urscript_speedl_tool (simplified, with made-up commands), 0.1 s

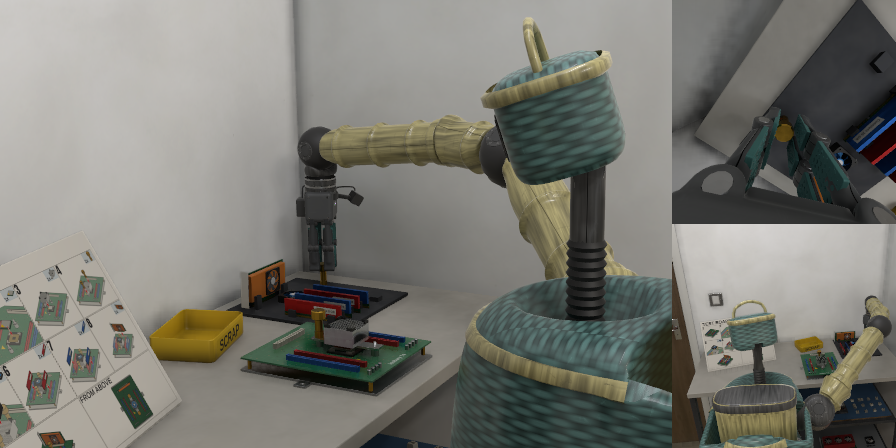R -44 581 2211, 0 100 0, -13 0 -99, 21. Base. Camera 642, -1 22 97, 100 3 0

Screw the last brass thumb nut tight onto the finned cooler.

speedl(in_tool([0.006, -0.001, -0.119, -0.02, 0.02, -0.27]), a=5)
rq_move(220)
set_base([0.000, 0.000, 0.00])
